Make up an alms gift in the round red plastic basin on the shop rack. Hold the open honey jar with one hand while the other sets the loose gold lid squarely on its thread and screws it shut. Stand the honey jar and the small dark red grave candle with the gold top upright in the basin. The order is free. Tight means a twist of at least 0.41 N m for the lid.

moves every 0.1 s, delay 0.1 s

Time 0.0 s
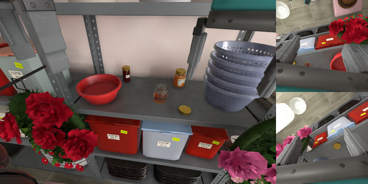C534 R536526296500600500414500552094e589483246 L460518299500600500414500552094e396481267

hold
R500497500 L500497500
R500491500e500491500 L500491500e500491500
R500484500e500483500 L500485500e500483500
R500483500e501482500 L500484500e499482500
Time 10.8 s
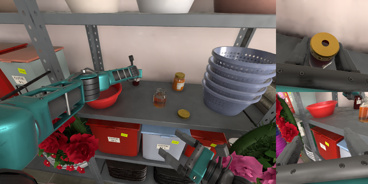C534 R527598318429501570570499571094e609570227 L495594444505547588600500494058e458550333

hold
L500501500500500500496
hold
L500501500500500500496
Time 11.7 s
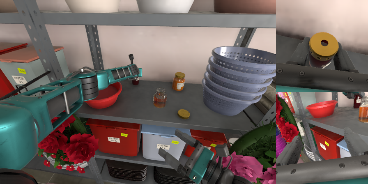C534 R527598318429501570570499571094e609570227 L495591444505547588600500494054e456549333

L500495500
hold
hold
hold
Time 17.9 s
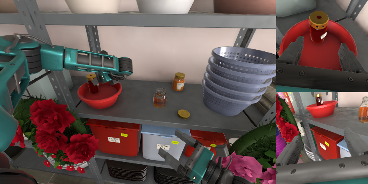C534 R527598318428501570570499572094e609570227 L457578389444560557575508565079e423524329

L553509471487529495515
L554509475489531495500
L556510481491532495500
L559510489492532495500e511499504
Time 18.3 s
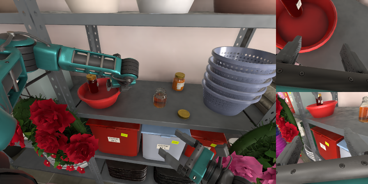C534 R527598318429501570570499572094e609570227 L481581378477573564597510524094e423524329

L562509496494532496500e516498506
L563508502497533496500e516500506
L562508504499533495500e517504506
L557506504501530495500e516504505
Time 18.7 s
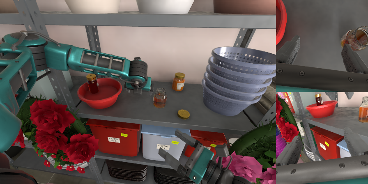C534 R527599318429501570570499571094e609570227 L508585378513577562597504475094e431524332

L549505503502525495500
L535503503501518496500
L521501503501511498500
L509501502501505499500
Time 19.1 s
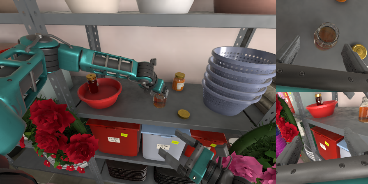C534 R527598318429501570570499571094e609570227 L524587379534575557586500449094e436525333

hold
hold
hold
L501503501500499500500
L503506503500498500500
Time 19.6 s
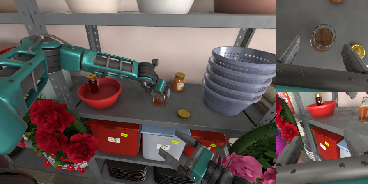C534 R527598318429501570570499571094e609570227 L525587379535574557585500448094e436526333

L506511506500497500500
L508516510500496500500
L508520513500497500500
L508520514500498500500
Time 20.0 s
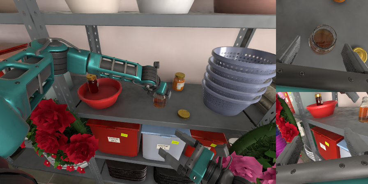C534 R527598318429501570570499571094e609570227 L527591382532575558587500451094e441528334

L507517512
L506512509
L503507506e508501501
L502504503
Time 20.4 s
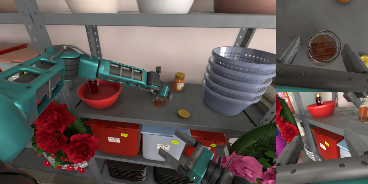C534 R527598318429501570570499571094e609570227 L530599387531575559588500453094e446532335

hold
L500501500
L500500500500500500460
L500500500500500500460
L500500500500500500460
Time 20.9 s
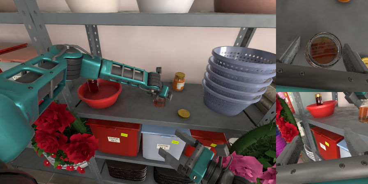C534 R527598318429501570570499571094e610570227 L531599388531574559588500453094e448532335

L500500500500500500460
L500500500500500500460
L500500500500500500460
L500500500500500500490
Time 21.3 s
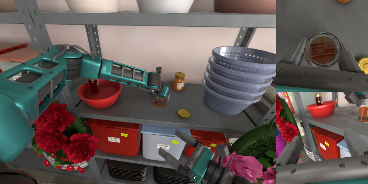C534 R527598318429501570570499571094e609570227 L531599388531574559588500453067e448532335

L500500500500500500490
L500500500500500500490
L500496500
L500491500
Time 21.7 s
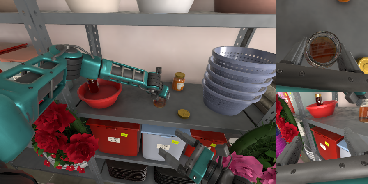C534 R527598318429501570570499571094e609570227 L531599388531574559588500453067e448532335

L500486500
L500485500
L500489500
hold
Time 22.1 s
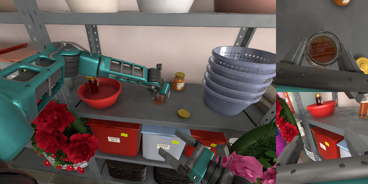C534 R527598318429501570570499572094e609570227 L530595388531575559588500453067e446530335

hold
L499498495500502500500
L496498488500506500500
L493497478501512499500
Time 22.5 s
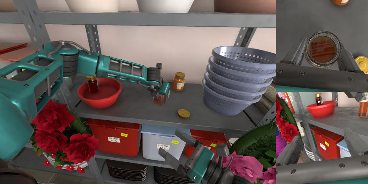C534 R527598318429501570570500571094e609570227 L530594386533575558587500451067e446530335

L489497470500517499500
L487496462500521500500e464493492
L485496456500524500500e465491490
L484497453500525500500
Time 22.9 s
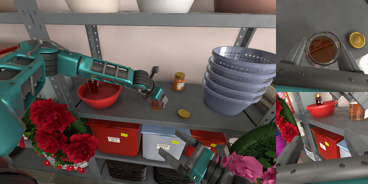C534 R527598318428501570570500572094e609570227 L524594369550574545567500426067e429528331

L483497453500525500500
L483497453500525500500
L484496453500525500500
L486497455500524500500
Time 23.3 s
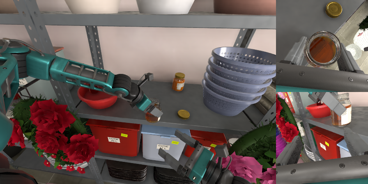C534 R527599318428501570570500572094e609570227 L517593349563574524535500406067e415526325

L490497458500521500500
L496497466500515500500
L500498475500510500500
L503499485
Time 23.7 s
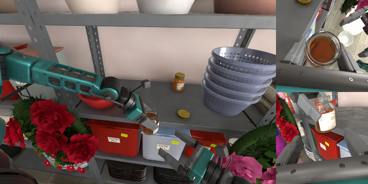C534 R527599318428501570570499572094e609570227 L515592335566574509513501401067e410526322

L503500492499502500500
L502499497
L501499499
hold
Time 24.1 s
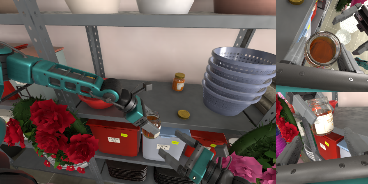C534 R527599318429501570570499571094e609570227 L516592332567574506510500400067e410526322

hold
R497500502
R493500506
R488501512
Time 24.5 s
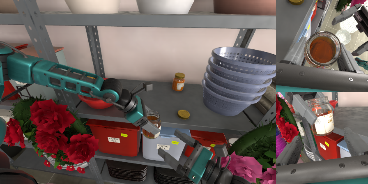C534 R526599319429501570570499572094e609570228 L516592332567574506510500400067e410526322

R483501516
R479500520
R477500522
R477501522
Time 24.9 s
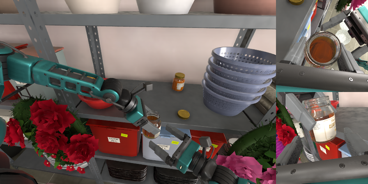C534 R518599327428501570570500572094e603573234 L516592332567574507510500400067e410526322

R479501520
R484500516
R489499511
R493499507
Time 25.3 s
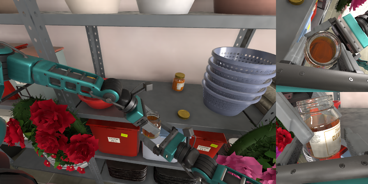C534 R510599335428501570570500572094e595575243 L516592332567574506510500400067e410526322

R496500504
hold
hold
R500499499500500500460
R500500499500500500460
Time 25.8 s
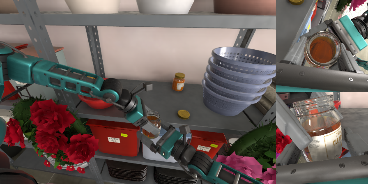C534 R508599336429501570570500571094e593575245 L516592332567574506510500400067e410526322

R500500500500500501460
R500500500500500500460
R500500500500500500460
R499499499500500500490
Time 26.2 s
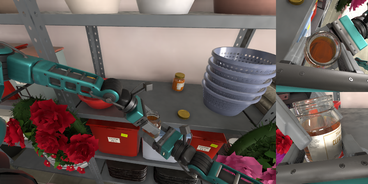C534 R508599336429501570570500571072e593575245 L516592332567574506510500400067e410526322

R500500500500500500490
R500500500500500500490
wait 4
L500500500500500500527
hold
